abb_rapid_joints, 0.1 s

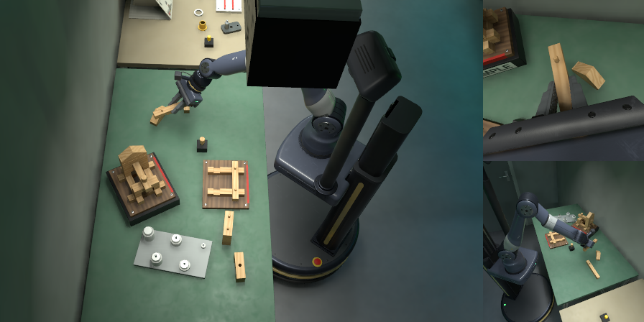R joints -21 36 89 -128 -29 -84, 559 284 123, 36 55 -75, 88 -47 8, 22. Torso joints 505. Base. Camera -203 1100 1620, 24 -45 -86, -81 -58 8
MoveAbsJ [-21.0,36.2,89.3,-128.0,-29.3,-83.6], vmax, fine, tool0;
g_MoveTo 21.8;
Set_torso [505.0];
Set_base [0.0,0.0,0.0];

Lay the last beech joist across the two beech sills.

MoveAbsJ [-22.6,34.6,91.9,-126.8,-33.4,-90.4], vmax, fine, tool0;
g_MoveTo 9.7;
Set_base [0.0,-0.1,0.0];
